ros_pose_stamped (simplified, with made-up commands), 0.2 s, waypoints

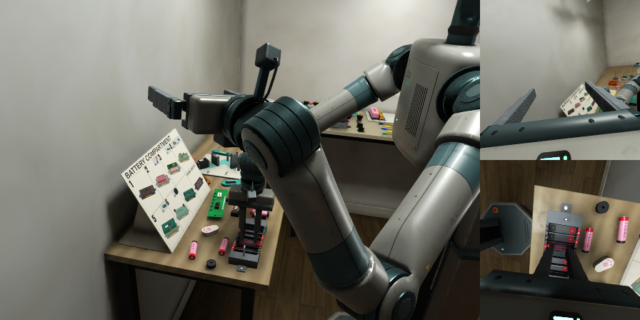R 535 62 889, 0 0 -100, 99 -13 0, 30. L 642 349 1397, 56 -83 -7, -83 -55 -13, 128. Camera 519 934 1556, 6 -90 -42, -100 -8 4
right_pose: {position: {x: 0.5347, y: 0.0623, z: 0.8893}, orientation: {x: 0.752, y: 0.660, z: -0.001, w: 0.001}}
right_gripper: {position: 0.0303}
left_pose: {position: {x: 0.6421, y: 0.3486, z: 1.3970}, orientation: {x: 0.622, y: -0.384, z: 0.622, w: 0.281}}
left_gripper: {position: 0.1280}

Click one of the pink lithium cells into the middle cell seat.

right_pose: {position: {x: 0.5348, y: 0.0603, z: 0.9281}, orientation: {x: 0.752, y: 0.660, z: 0.005, w: -0.005}}
left_pose: {position: {x: 0.6421, y: 0.3484, z: 1.3976}, orientation: {x: 0.622, y: -0.385, z: 0.622, w: 0.280}}
